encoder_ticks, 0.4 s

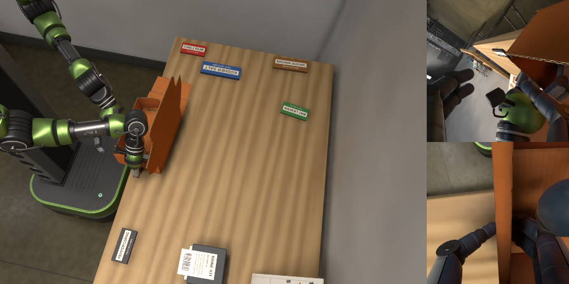R joints -23 6 79 -35 -101 -68, 464 -120 24, 0 4 -100, 1 100 4, 3, tips 0 -8 142, 12 13 145, -12 11 145. L joints -41 -20 103 -17 -30 -60, 379 -107 122, 27 -89 -36, 78 42 -47, 66, tips 0 42 146, 12 -41 147, -12 -41 146. Torso joints 719. Base. Camera 783 -508 1200, -6 42 -91, 98 21 2
1788,2120,2952,1652,902,1270,3,0,-8,142,12,13,145,-12,11,145,1585,1822,3216,1856,1711,1362,66,0,42,146,12,-41,147,-12,-41,146,719,0,0,2048

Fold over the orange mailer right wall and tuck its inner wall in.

1789,2124,2941,1652,908,1274,0,0,14,130,12,-6,136,-12,-12,134,1566,1855,3147,1808,1742,1418,66,0,41,146,12,-41,147,-12,-41,146,719,0,0,2048
